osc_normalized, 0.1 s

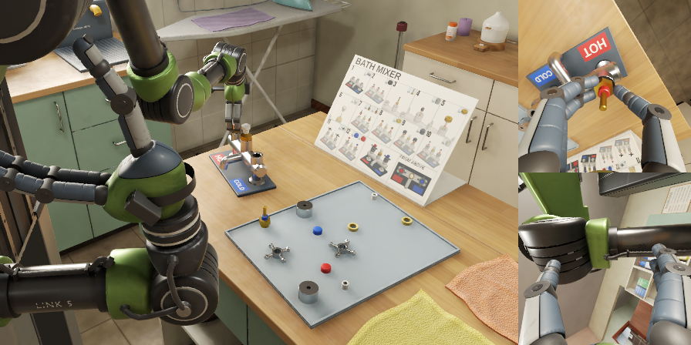R 76 -218 1464, -72 3 69, -69 2 -72, 126, tips 0 -75 146, 12 74 147, -12 74 147. L 307 709 972, 0 -3 -100, 25 97 -3, 21, tips 0 20 144, 12 -16 146, -12 -19 146. Base. Camera 219 -660 1666, 10 84 -53, 99 -11 0

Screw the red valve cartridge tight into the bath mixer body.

[-0.002, -0.002, 0.000, 0.000, 0.000, 0.000, -1.00, 0.000, 0.000, 0.000, 0.000, 0.000, 0.000, 0.000, 0.000, 0.000, 0.001, -0.004, 0.001, 0.000, 0.003, 0.280, 0.57, 0.000, 0.009, 0.001, 0.000, -0.010, 0.000, 0.000, -0.010, 0.000, 0.000, 0.000, 0.000]
